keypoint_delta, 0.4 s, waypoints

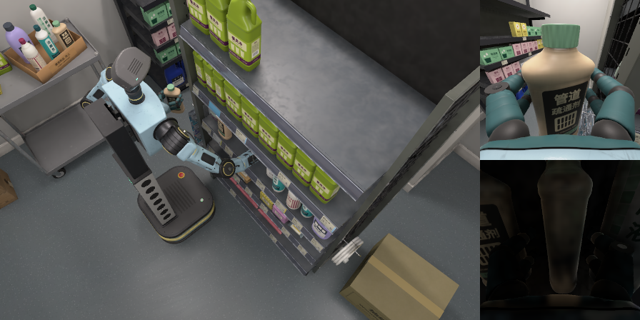R 302 1559 992, 94 0 33, 33 0 -94, 69, tips 19 -42 131, 19 43 131, -19 43 131, -19 -42 131. L -411 1519 1234, 51 0 86, 86 1 -51, 79, tips 19 48 131, 19 -47 131, -19 -47 131, -19 47 131. Base. Camera 1655, -3 88 48, 100 3 0

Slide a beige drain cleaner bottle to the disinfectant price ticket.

R515500502501500495498500504t500500500i500499500m500499500r500500500 L500499500488500507513500492t500473497i498539494m498539494r498463494 B500500500
